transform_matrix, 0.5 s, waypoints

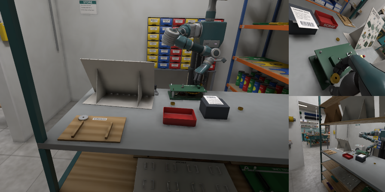R 425 -148 80, 0 1 -100, 48 -88 -1, 35, tips 15 22 124, 24 71 125, 6 72 125, -10 41 64, -22 40 57. Base. Camera 1528 -600 455, -92 5 -39, 5 100 2
matrix: 0.879 0.477 0.004 0.425 0.477 -0.879 0.009 -0.148 0.008 -0.006 -1.000 0.080; gripper: 0.035; thumb: 0.015 0.022 0.124; index: 0.024 0.071 0.125; middle: 0.006 0.072 0.125; ring: -0.010 0.041 0.064; little: -0.022 0.040 0.057
base: 0.000 0.000 0.000

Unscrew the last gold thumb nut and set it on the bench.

matrix: 0.818 -0.574 0.010 0.426 -0.574 -0.819 0.000 -0.147 0.008 -0.006 -1.000 0.081; thumb: 0.015 0.022 0.125; index: 0.024 0.072 0.125; middle: 0.006 0.071 0.125; ring: -0.010 0.040 0.066; little: -0.021 0.040 0.059
